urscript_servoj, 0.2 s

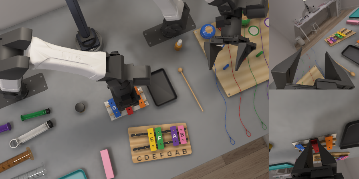R joints 66 23 100 50 108 68, 223 40 18, 33 -1 -95, 5 100 1, 19. L joints -52 -32 148 33 21 85, 304 331 195, 86 -42 -30, -51 -62 -60, 75. Camera 424 -3 938, -21 9 -97, 40 92 0
servoj([1.1557, 0.3968, 1.7424, 0.8720, 1.8775, 1.1883]) # right
rq_move(190) # right
servoj([-0.9156, -0.5633, 2.5777, 0.5686, 0.3674, 1.4828]) # left
rq_move(0) # left

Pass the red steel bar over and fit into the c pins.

servoj([1.1538, 0.3966, 1.7363, 0.8901, 1.8740, 1.1876]) # right
rq_move(224) # right
servoj([-0.8999, -0.5855, 2.5904, 0.5470, 0.3674, 1.4828]) # left
rq_move(112) # left
